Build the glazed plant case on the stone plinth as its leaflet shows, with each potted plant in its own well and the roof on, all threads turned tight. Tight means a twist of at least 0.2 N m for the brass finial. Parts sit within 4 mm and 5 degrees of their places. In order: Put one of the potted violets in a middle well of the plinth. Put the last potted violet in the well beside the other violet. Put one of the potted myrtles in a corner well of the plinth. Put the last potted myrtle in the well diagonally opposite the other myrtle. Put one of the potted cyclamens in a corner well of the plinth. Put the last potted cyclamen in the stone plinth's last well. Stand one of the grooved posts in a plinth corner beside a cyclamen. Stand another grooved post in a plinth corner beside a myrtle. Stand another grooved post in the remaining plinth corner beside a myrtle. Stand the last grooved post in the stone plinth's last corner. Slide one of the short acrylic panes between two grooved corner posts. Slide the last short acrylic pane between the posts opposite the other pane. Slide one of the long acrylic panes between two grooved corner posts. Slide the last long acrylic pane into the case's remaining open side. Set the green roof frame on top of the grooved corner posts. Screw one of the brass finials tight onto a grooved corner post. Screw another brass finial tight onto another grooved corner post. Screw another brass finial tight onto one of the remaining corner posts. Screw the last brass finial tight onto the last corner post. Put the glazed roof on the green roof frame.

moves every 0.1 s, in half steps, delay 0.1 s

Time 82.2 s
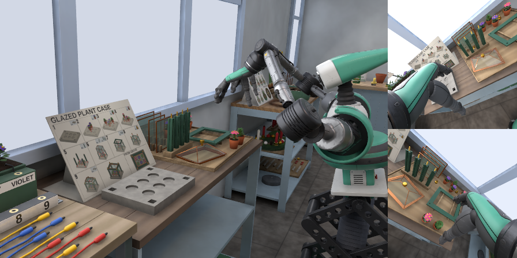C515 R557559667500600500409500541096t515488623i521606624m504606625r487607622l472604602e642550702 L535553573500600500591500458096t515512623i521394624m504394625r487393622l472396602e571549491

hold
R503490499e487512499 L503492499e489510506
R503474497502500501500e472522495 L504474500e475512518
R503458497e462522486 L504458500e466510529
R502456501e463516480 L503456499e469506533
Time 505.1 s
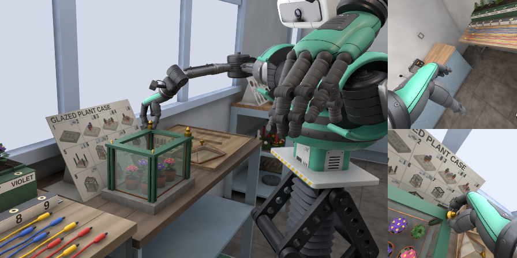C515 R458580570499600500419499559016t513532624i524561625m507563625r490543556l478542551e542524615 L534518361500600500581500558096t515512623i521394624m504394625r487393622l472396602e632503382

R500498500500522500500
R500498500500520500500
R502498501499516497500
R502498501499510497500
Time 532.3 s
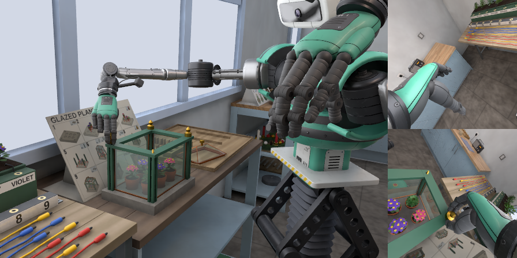C515 R433579521500600500512500401022t515526624i524563625m506563625r490541566l478539559e503531576 L534518361500600500581500558096t515512623i521394624m504394625r487393622l472396602e632503382

R499500502500580500500t501515497i499496499m500496498r500500497
R501498503500598500500t502510498i499495499r500500497l501500497
R502498501499602502500t502511497i499493498m500495498r500500497
R503500499499600502500t502513496i499492497m499494497r500500497l500500498e530474543
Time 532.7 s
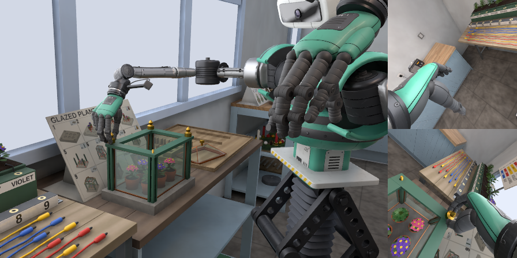C515 R433579521500600501457501410018t514530624i524564625m506563625r490540563l479539557e509530589 L534518361500600500581500558096t515512623i521394624m504394625r487393622l472396602e631503382

R501498498499596502500t502515495i499491497m499493497r500500497l500500498
R501498498500596500500t503516495r500500497l500500498
R501498498500596500500t503517495i498490497m500492498l500501498e491502490
R500498500500604500500r500501497l500501498
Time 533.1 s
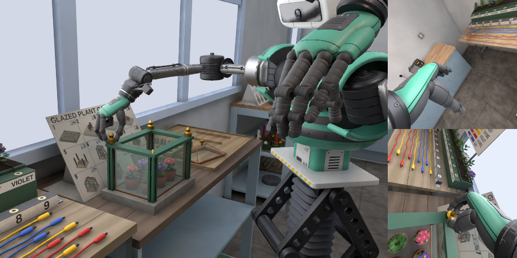C515 R433579521500600501411501455017t514531624i524563625m505562624r490540559l479540554e514525595 L534518361500600500581500558096t515512623i521394624m504394625r487393622l472396602e632503382

R500498500500612500500
R500498500502618501500l500501498
R500498500502620501500i498489497r499501499e450502416
R501498498503622499500e448492400
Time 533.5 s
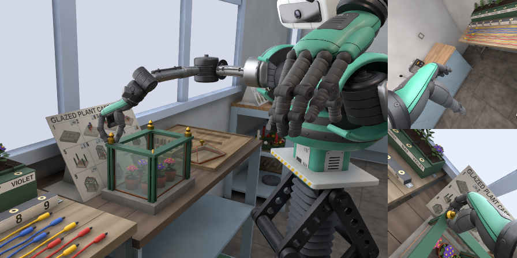C515 R434579521500600500404500529016t514531624i524563625m506562625r490541557l478541552e508527588 L534518361500600500581500558096t515512623i521394624m504394625r487393622l472396602e631503382

R501498498503622499500
R500498500503620499500t504517494r500502499
R503500499501614498500e470498390
R504500500501580498500
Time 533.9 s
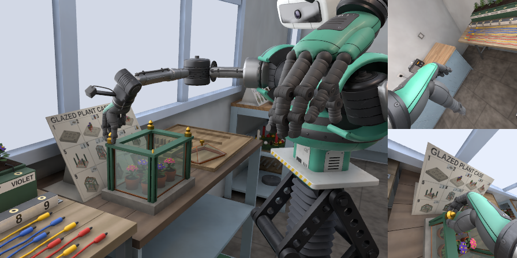C515 R433579521499600500456500590016t514531624i525562625m506561625r490543556l478541551e499527568 L534518361500600500581500558096t515512623i521394624m504394625r487393622l472396602e631503382

R504498500
hold
hold
hold
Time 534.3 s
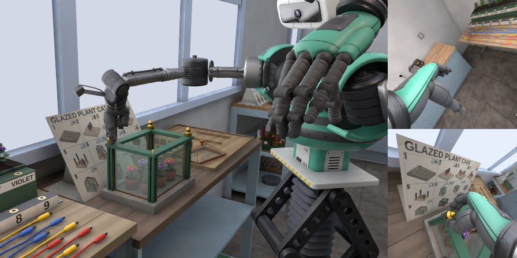C515 R434579521500600500479500598016t515531624i525563625m506561625r490543556l478541551e497526559 L534518361500600500581500558096t515512623i521394624m504394625r487393622l472396602e631503381

hold
hold
R503496499
hold
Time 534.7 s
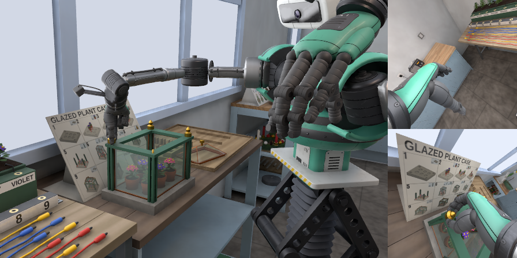C515 R434579521500600500479500598016t515531624i525563625m506561624r490543556l478541551e497526559 L534518361500600500581500558096t515512623i521394624m504394625r487393622l472396602e631503382

R502496501
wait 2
Rt502510498i498494498m500497499e500488500
R502496501500496500500t500501500i500499500m500499500
R502494501500482500500t500499500i500501500m500501500e502478516
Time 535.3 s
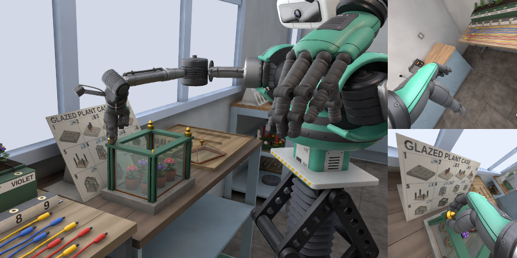C515 R434579521500600500479500598017t515530624i525563625m506561625r490543556l478541551e497526559 L534518361500600500581500558096t515512623i521394624m504394625r487393622l472396602e631503382

R502494501500462500500t500499500i500501500m500502500
R499492502500428500500t500499500i500502500m500502500
R500496500499398497500t500498500i500502500m500502500e527480591
R499498502499382497500t500495500i500506500m500506500r500499502l500499502
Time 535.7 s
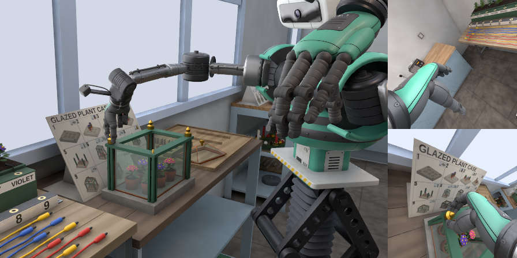C515 R434578521500600501455499589022t515528624i525565626m506564625r490543556l478541551e498522566 L534518361500600500581500558096t515512623i521394624m504394625r487393622l472396602e631503382

R500500500498378499500i499505500r500498506l501498505
R500500500500376500500i499503500m501504500r500499504l500499504
R500500500500376500500r500497504
R499500502498382499500r500498504l500500502
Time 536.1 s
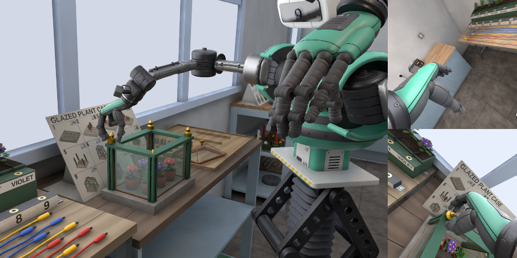C515 R434578521501600501404501527032t515523624i524571626m506570625r490542560l478540555e507521585 L534518361500600500581500558096t515512623i521394624m504394625r487393622l472396602e632503382

R499500502496390498500
R497498501496398500500r500500502
R497498501497404501500r500500502l501500502
R497500501497408501500
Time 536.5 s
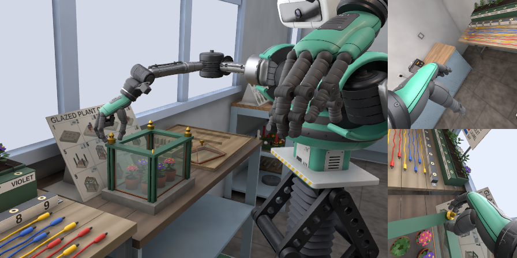C515 R434578521501600501413501452032t515523624i524571626m507570625r490540564l478540557e513523595 L534518361500600500581500558096t515512623i521394624m504394625r487393622l472396602e632503382

R497500501498406499500r500501501
R498500499499404497500l500500501
R498502499499396497500e460534436
R498506499499388497500l500499501
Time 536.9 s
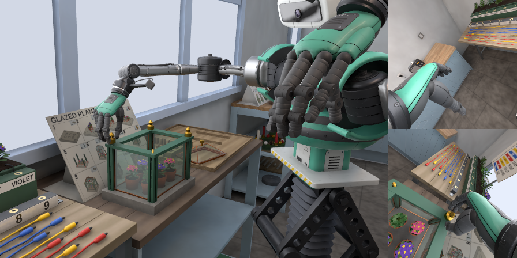C515 R433578522500600501459501409032t515523624i524571626m507570625r490540566l479540559e510527591 L534518361500600500581500558096t515512623i521394624m504394625r487393622l472396602e632503382

R501508498498400499500
R502502496498442499500
hold
hold
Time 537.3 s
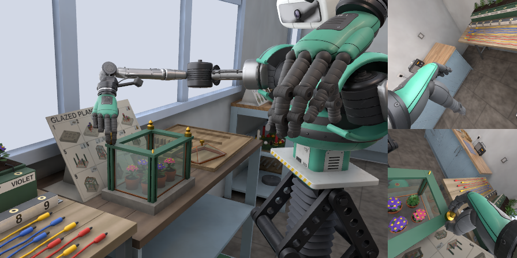C515 R433579521500600500521500402032t515523624i524571626m507570625r490540566l478539560e502531575 L533518361500600500581500558096t515512623i521394624m504394625r487393622l472396602e631503382

R501500503
hold
Rt500502500i500497500m500498500
Rt500505500i500494500m500495500
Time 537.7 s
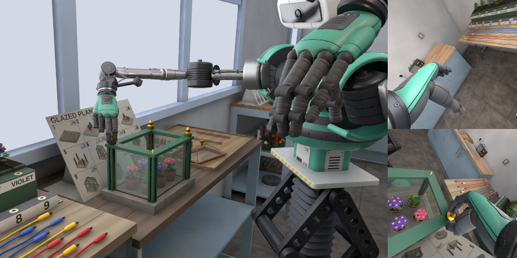C515 R433579521500600500521500402032t515523624i524571626m507570625r490540566l478539560e502531574 L534518361500600500581500558096t515512623i521394624m504394625r487393622l472396602e631503382

R501500498500504500500i500494500
R500500500500510500500t500504500i500494500m500495500
R502500501500518500500t500504500m500495500
R499500502500534500500t501504499i499497499m500499499
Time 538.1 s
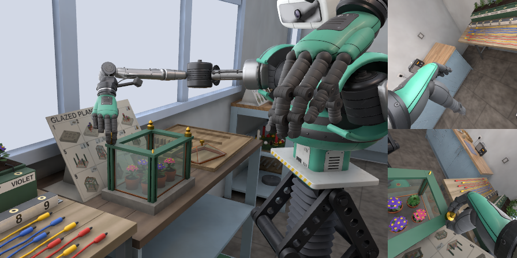C515 R433579521500600500518500402022t515527624i524564626m506565625r490540566l478539560e502531575 L534518361500600500581500558096t515512623i521394624m504394625r487393622l472396602e631503382

R500500500500550500500t501510497i499495498m500497498r500500498l501501498
R499500502500576500500t502516495i499492497m499495497r500500497e536492569
R502500501499596502500r500500497l501500497
R504498502499604502500t503511497m500496499r500500497l500500497
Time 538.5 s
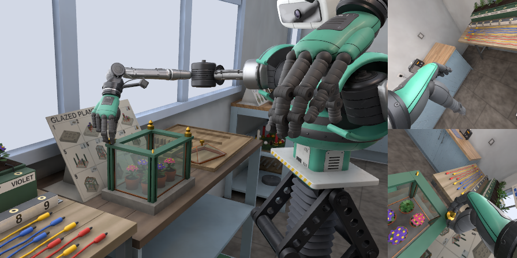C515 R433579521501600501485501401018t514530624i524563625m506562624r490540564l479540558e507531585 L534518361500600500581500558096t515512623i521394624m504394625r487393622l472396602e631503382

R503498499499600502500t504513496i498492497r500500497
R501498498499596502500t504515495i498491497m500495498r500500497l500500498
R501498498499596502500t504516495i498490497m500494498r500500497l501501498
R501498498500596500500l501501498
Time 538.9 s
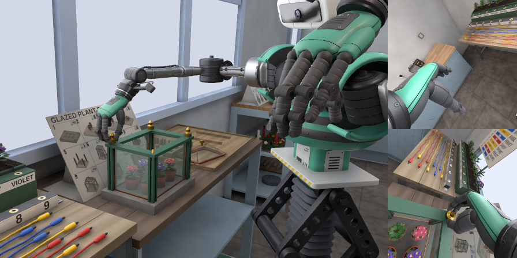C515 R434579521501600501425501433017t514531623i524563625m506562624r490540560l479540555e514528595 L534518361500600500581500558096t515512623i521394624m504394625r487393622l472396602e631503382

R500498500502602501500r500501498l500501498
R500498500502612501500
R500498500502618501500e455496436
R500498500502620501500t504516495r499501499l500501499
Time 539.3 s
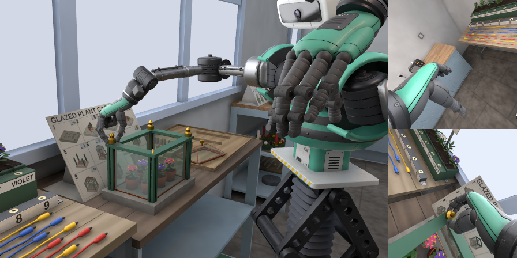C515 R434579521501600500400501497017t514531623i524563625m506562624r490541558l479541552e511527591 L534518361500600500581500558096t515512623i521394624m504394625r487393622l472396602e631503382

R500496500504620500500
R501498498503620499500
R501498498503620499500t505516495r500501499l500500499e462506389
R503498499503616499500e470494390
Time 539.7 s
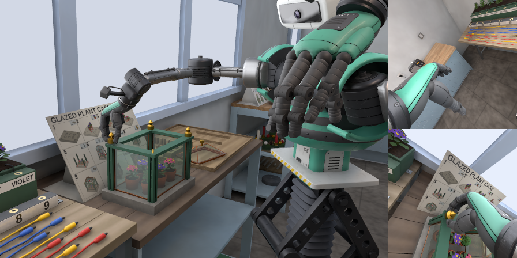C515 R434579521500600499430501571017t514531623i524563625m507562624r490542557l478542552e501528574 L534518361500600500581500558096t515512623i521394624m504394625r487393622l472396602e631503381

R504496500503582499500
R504496500503540499500
R502498501t503514496m499496499
Rt503510497i498492497m500498499
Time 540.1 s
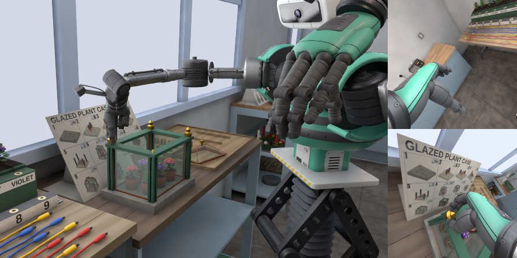C515 R434579521500600500479500598017t515531624i524563625m506562624r490542556l478542551e497528559 L533518361500600500581500558096t515512623i521394624m504394625r487393622l472396602e631503382

Rm500498499
hold
Rt501506499i499495499m500499500e500490500
R500496500500496500500t500501500i500499500
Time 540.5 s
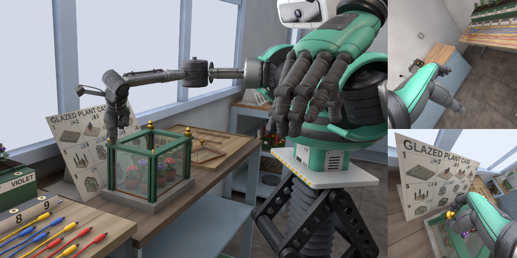C515 R434579521500600500480500598017t515530624i524563625m506562624r490542556l478542551e497528559 L534518361500600500581500558096t515512623i521394624m504394625r487393622l472396602e631503382

R500496500500490500500t500499500i500501500m500501500e501482509
R502496501500478500500t500499500i500501500m500501500e502480520
R500494500500454500500t500498500i500502500m500502500
R499494502498418499500t500498500i500502500m500503500
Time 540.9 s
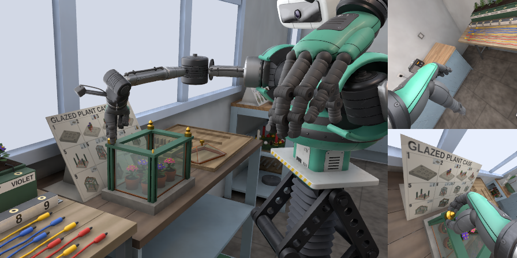C515 R434579521500600501473499596021t515528624i524565625m506563625r490542556l478542551e497524560 L534518361500600500581500558096t515512623i521394624m504394625r487393622l472396602e631503381

R499496502499392497500t500496500i500505500m500506500r500499502l500499502
R501498503501380498500m500506500r500499504l500499503
R500498500500376500500m500504500r500497505l501497504
R500500500498374499500r500499506l501499505e550500592
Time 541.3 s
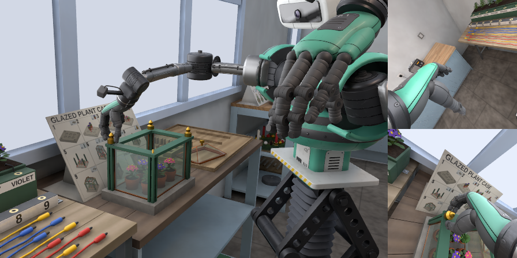C515 R434578521501600501419500559030t515525624i524570626m506569625r490541558l478541553e502523577 L534518361500600500581500558096t515512623i521394624m504394625r487393622l472396602e631503381

R500498500498378499500
R499498502498386499500i499500500r500501503l500500503
R497500501497394501500r500500502
R497500501497400501500r500500502l500500502
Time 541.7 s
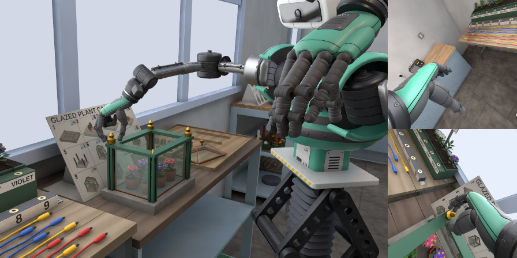C515 R434578521501600502402502480032t515524624i524571626m506571625r490540564l478539558e512523592 L534518361500600500581500558096t515512623i521394624m504394625r487393622l472396602e631503382

R497500501498402499500
R497498501498404499500
R496498500496402498500l501500500
R498500499496400498500
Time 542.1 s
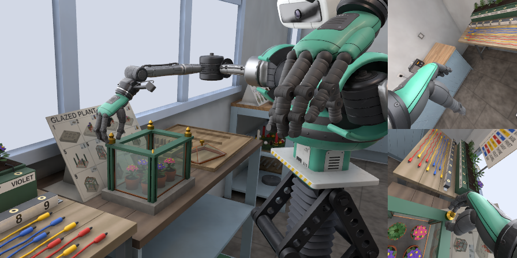C515 R434578521500600502437502423032t515524624i523571626m506571625r490540566l478539560e513526594 L534518361500600500581500558096t515512623i521394624m504394625r487393622l472396602e631503382

R498504499499392497500
R498506499501386498500
R499504497498416499500
R502502496498460499500
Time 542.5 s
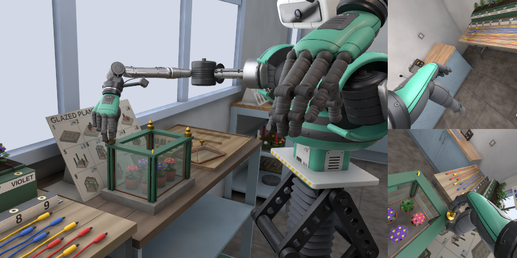C515 R433579522500600501504501400032t515524624i523571626m506571625r490540566l479539559e504530580 L534518361500600500581500558096t515512623i521394624m504394625r487393622l472396602e631503382

hold
hold
hold
hold
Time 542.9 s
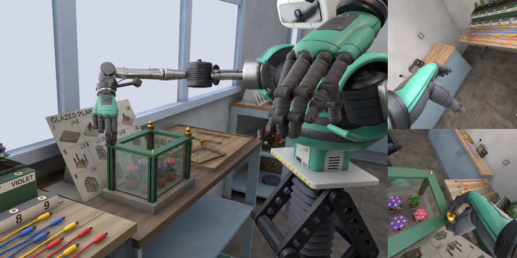C515 R433579521500600500522500402032t515524624i523571626m506571625r490540566l479539559e502531574 L534518361500600500581500558096t515512623i521394624m504394625r487393622l472396602e631503381

hold
R498502499
hold
hold
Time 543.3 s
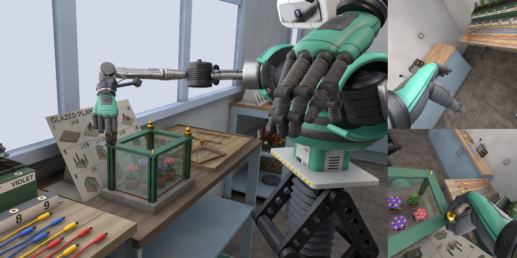C515 R433579521500600500522500402032t515524624i523571626m506571625r490540566l479539559e502531574 L534518361500600500581500558096t515512623i521394624m504394625r487393622l472396602e631503382

hold
R500500500500502500500t500503501i500495500m500496501
R500500500500504500500t500504501i500494500m500491501
R500500500500510500500t500504500i500494500m500495500
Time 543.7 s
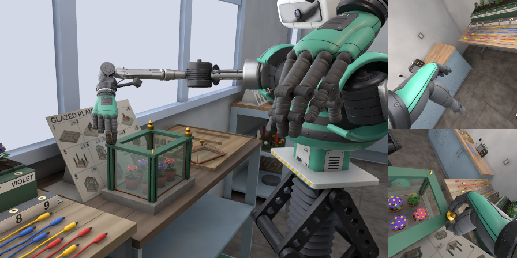C515 R433579521500600500521500402030t515524624i523569626m506570625r490540566l479539559e502531574 L534518361500600500581500558096t515512623i521394624m504394625r487393622l472396602e631503382

R500498500500520500500t500506500i500495500m500495500
R499500502500536500500t500504499i500498499m500498499e519492543
R500500500500554500500t501510497i500496498m500495498r500500498l500500499
R501500503500578500500t502517495i499493498m500493497r500500497l500500497
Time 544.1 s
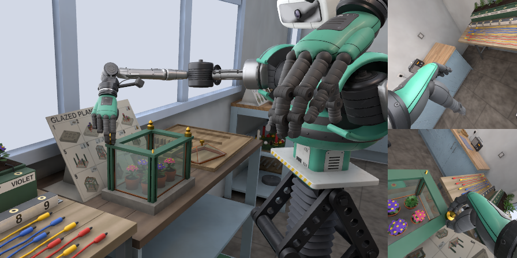C515 R433579521500600500508500400020t514528625i524564626m506563626r490540566l479539559e503530579 L534518361500600500581500558096t515512623i521394624m504394625r487393622l472396602e631503382

R502498501499598502500t503519493i499491497m499491496r500500497
R502498501499604502500t503519494i498490497r500500497l501500497
R503498499499600502500m499491496r500500497
R501498498499596502500r500500497l501501498
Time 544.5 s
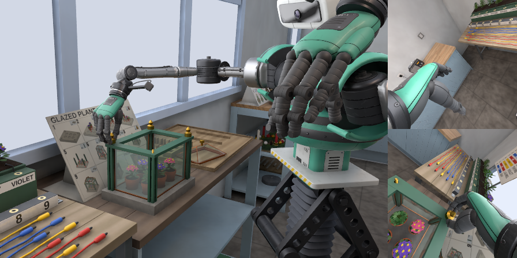C515 R433580521500600501449501414017t514531624i524563625m506562625r490540563l479539556e511528592 L534518361500600500581500558096t515512623i521394624m504394625r487393622l472396602e631503381

R501498498499594502500t504518494m500491497r500500497l500500498
R501496498499596502500
R501498498502604501500r500501497l500500498
R501498498502612501500
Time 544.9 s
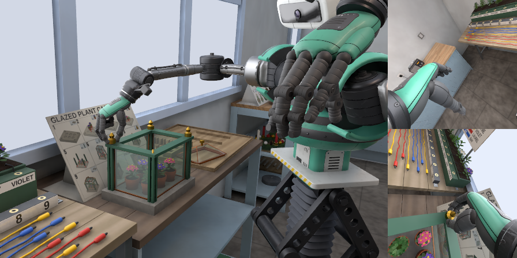C515 R434580521501600500407501462017t514531624i523563625m506561625r490540559l479540554e513525595 L534518361500600500581500558096t515512623i521394624m504394625r487393622l472396602e631503381

R499498497502618501500e453494431
R498496499502620501500t503519494r500501499l500501499
R498496499504620500500
R498498499503620499500e455506395
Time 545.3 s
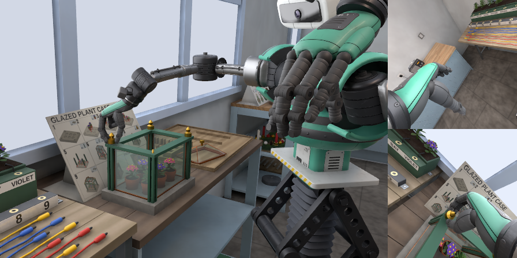C515 R434580521500600499408501539017t515530624i523563625m506561625r490541557l479540552e506525583 L534518361500600500581500558096t515512623i521394624m504394625r487393622l472396602e631503381

R501498498503620499500m500493497r499501499l500501499
R501498498503614499500e472496391
R503496499503578499500t503518494
R502496501503536499500
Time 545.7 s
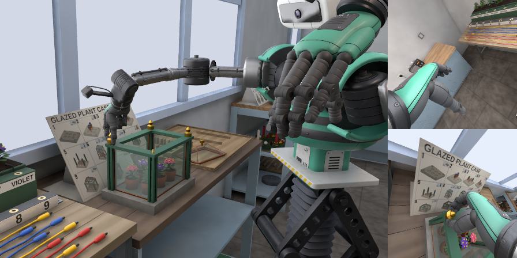C515 R434580521500600499465501594017t515531624i523563625m506561625r490542556l478542551e498526563 L534518361500600500581500558096t515512623i521394624m504394625r487393622l472396602e631503381

hold
hold
hold
hold
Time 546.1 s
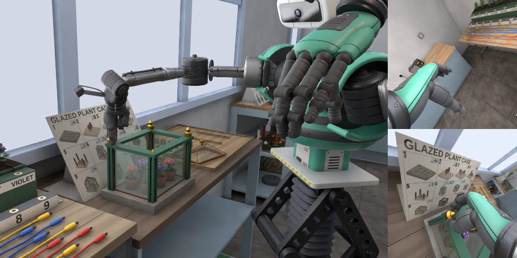C515 R434580521501600500480500598017t515531624i523563625m506561625r490543556l478542551e497526559 L534518361500600500581500558096t515512623i521394624m504394625r487393622l472396602e632503382

hold
R500494500
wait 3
R501496498500498500500t501510497i499495498m500496498e501488503
R503494499500494500500t500501500i500499500m500499500e501480507
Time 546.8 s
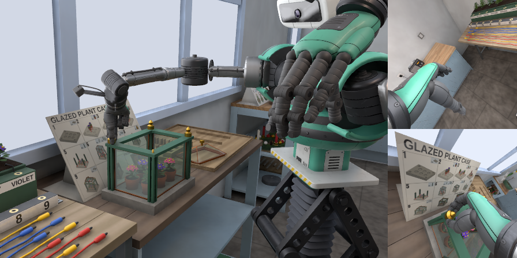C515 R434579521501600500480500598017t515531624i523563625m506561625r490543556l478542551e497526558 L534518361500600500581500558096t515512623i521394624m504394625r487393622l472396602e631503382

R502492501500482500500t500499500i500501500m500501500e503478519
R500492500500464500500t500498500i500501500m500501500e509480536
R499496502500430500500t500498500i500502500m500502500e516480565
R499496502500398500500t500498500i500502500m500503500
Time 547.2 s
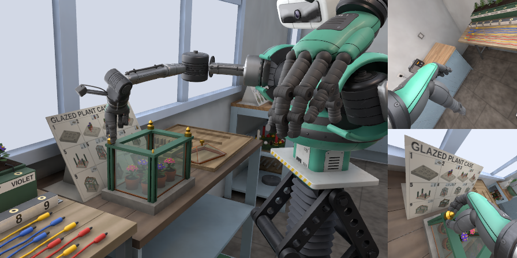C515 R434579521501600501468500595021t514528624i523566625m506563625r490543556l478542551e498522562 L534518361500600500581500558096t515512623i521394624m504394625r487393622l472396602e631503381

R501498503498380499500t500496500i500505500m500507500r500498502l500499501
R502500501498376499500i500503500r500498506l501498505
R500500500498376499500i500502500r500500505l500499504
R500500500500378500500r500500503l500499503
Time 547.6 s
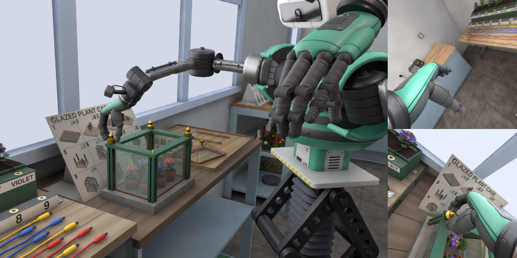C515 R434578521501600501411500546030t514524624i523570625m506570626r490541558l478540553e504520581 L534518361500600500581500558096t515512623i521394624m504394625r487393622l472396602e632503382

R500500500500384500500r500500502l500500502
R500500500498390499500r500500502
R497500501496398498500r500500502l501500502
R497500503496404498500r500500502
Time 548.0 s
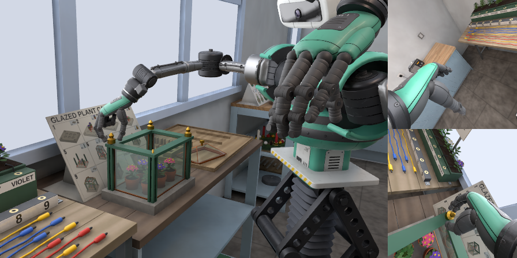C515 R434578521501600502405501467032t514524624i523570625m506571626r490541562l478540556e512522594 L534518361500600500581500558096t515512623i521394624m504394625r487393622l472396602e632503382

R497500503498408499500r500500502l500500502e494512493
R497500501498406499500r500500502l500500502
R496498498498404499500e473534461
R498502499498396499500r500499501
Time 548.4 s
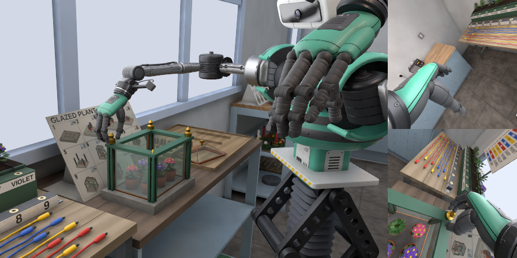C515 R433578522500600502445502417032t514524624i523570625m506571626r490541565l478540559e512525593 L534518361500600500581500558096t515512623i521394624m504394625r487393622l472396602e631503381

R498508499499386497500
R499506497499400497500
R502504496499442497500
hold
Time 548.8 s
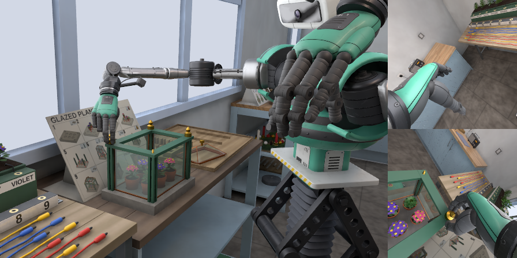C515 R433579521500600500514500401032t514524624i523570625m506571626r490540566l478540559e503530577 L534518361500600500581500558096t515512623i521394624m504394625r487393622l472396602e631503382

R502498501500498500500
hold
Rt501502500i500497500m500497500
R500500500500502500500t501505500i500495500m500494500
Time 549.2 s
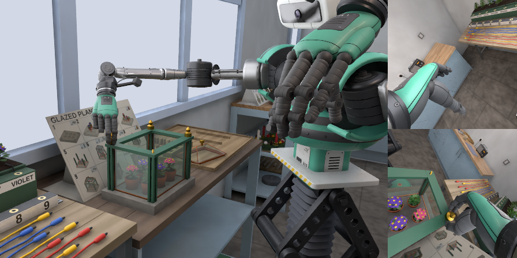C515 R433579521500600500522500402032t514524624i523570625m506571626r490540566l478540559e501530574 L534518361500600500581500558096t515512623i521394624m504394625r487393622l472396602e631503381

R500502500500504500500i500495500
R500500500500510500500t500504500i500495500m500494500
R500500500500518500500t500501499i500499499m500499499
R502500501500534500500t500507498i500497499m500497498r500500498l501500499
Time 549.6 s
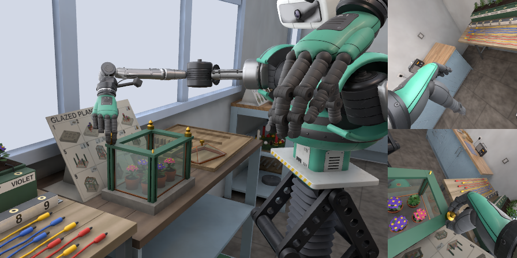C515 R433579521500600500519500402022t515527624i524564626m506564626r490540566l478540559e502531575 L534518361500600500581500558096t515512623i521394624m504394625r487393622l472396602e631503381

R502500501500552500500t501514496i499494498m500495497r500500497l501500497
R501500503502576501500t502518495i499492498m500492497r500500497
R499498502502596501500t502515496i499494498m500493497r500500497l501500497e544484572
R502498501499604502500t502516496i499493498m499491497r500500497
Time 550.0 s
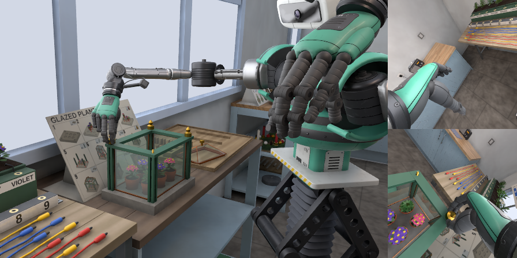C515 R433579521500600501485501401018t515530623i524563625m506563625r490540563l479540557e507531585 L534518361500600500581500558096t515512623i521394624m504394625r487393622l472396602e631503381

R503498499497600501500t503517495i499492498r500500497l500500498
R503498499499596502500r500500497l500500498
R501498498499596502500r500501497l500500498
R500498500499596502500
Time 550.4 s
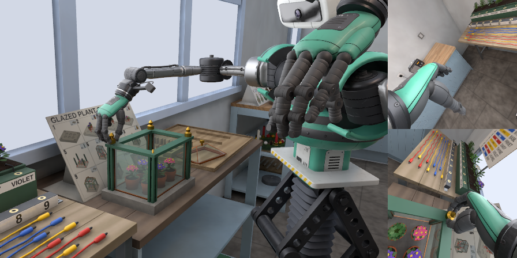C515 R434579521501600501426501433017t515530624i524562625m506563625r490540560l479540554e514527595 L534518361500600500581500558096t515512623i521394624m504394625r487393622l472396602e631503382

R500498500500602500500r500501498l500501498
R500498500503612499500
R500498500502618501500
R500498500502620501500r500501499l500501499
